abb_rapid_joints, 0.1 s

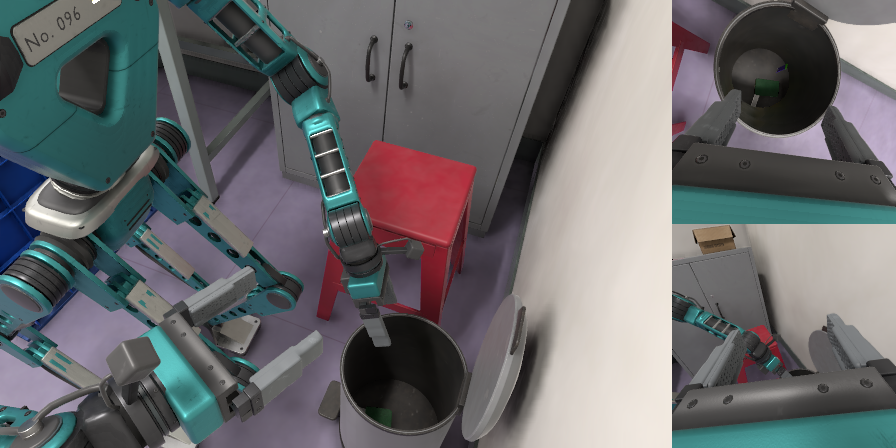R joints -6 28 14 120 -76 65 -61, 408 -183 828, 46 89 -7, 89 -45 4, 94. L joints 35 20 -73 75 -156 53 74, 476 60 466, 40 -15 -90, 14 -96 23, 94. Torso joints 24. Camera 549 -394 1244, -23 62 -75, 94 34 0
T_ROB_R: MoveAbsJ [-5.8,28.2,13.6,119.9,-76.2,64.9,-60.6], vmax, fine, tool0;
T_ROB_R: g_MoveTo 94.0;
T_ROB_L: MoveAbsJ [35.3,19.8,-73.3,74.7,-155.7,52.5,73.8], vmax, fine, tool0;
T_ROB_L: g_MoveTo 93.7;
Set_torso [24.0];

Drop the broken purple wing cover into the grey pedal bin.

T_ROB_R: MoveAbsJ [-5.7,28.2,13.6,119.9,-76.3,64.8,-60.5], vmax, fine, tool0;
T_ROB_L: MoveAbsJ [34.8,23.7,-72.7,83.6,-155.9,57.3,75.5], vmax, fine, tool0;
